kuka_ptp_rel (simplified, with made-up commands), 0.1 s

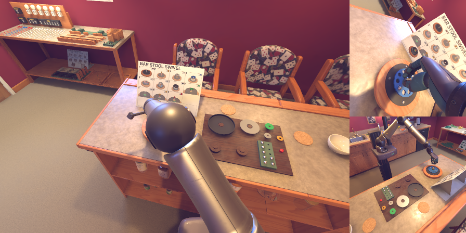R joints -55 51 -21 78 6 17 9, 568 416 109, 5 -9 -99, 87 50 0, 6, tips 15 35 124, 23 53 124, 6 60 125, -10 43 56, -22 41 51. Torso joints 888. Base. Camera 20 174 774, 67 15 -73, 22 -98 0

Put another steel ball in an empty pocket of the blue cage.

PTP_REL {A1 0.19, A2 1.02, A3 0.21, A4 -0.04, A5 0.09, A6 -0.98, A7 0.11}
GRIP(0.0)
